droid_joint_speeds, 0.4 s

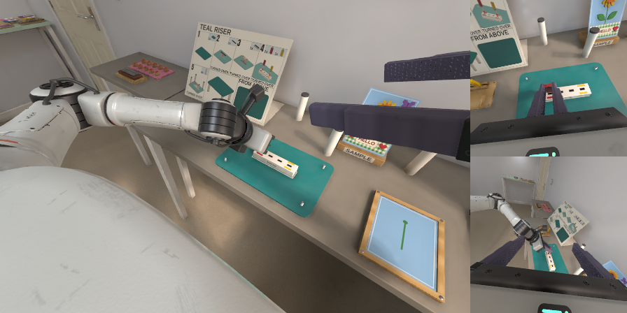R joints 67 21 -31 129 -107 83 15, 395 52 347, 35 83 -42, 93 -34 10, 128. L joints 66 61 -76 129 -145 73 70, 526 233 72, 71 -2 -71, -3 -100 0, 16. Torso joints 375. Base. Camera 134 47 460, 55 41 -73, 59 -81 0

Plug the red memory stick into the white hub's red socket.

[0.00, 0.00, 0.00, 0.00, 0.00, 0.00, 0.00, 0.00, -0.06, -0.01, -0.03, -0.03, -0.08, -0.04, 0.03, 1.00, 0.000, 0.000, 0.000, 0.000]
